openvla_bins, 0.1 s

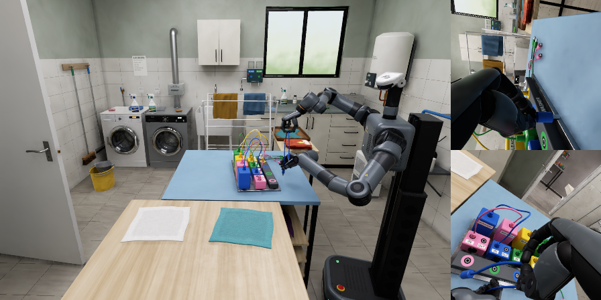R 360 -99 1515, -2 94 34, -98 -9 19, 0, tips 18 36 108, 24 51 109, 6 45 63, -14 43 56. L 359 104 1604, -67 55 50, -20 51 -84, 0, tips 16 -37 125, 24 -52 125, 6 -47 124, -13 -47 121. Base. Camera 736, 0 -94 -34

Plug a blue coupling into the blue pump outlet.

118 123 127 129 122 128 0 128 128 128 128 128 128 128 128 128 128 128 128 118 118 129 131 122 124 0 128 128 128 128 128 128 128 128 128 128 128 128 128 128 128
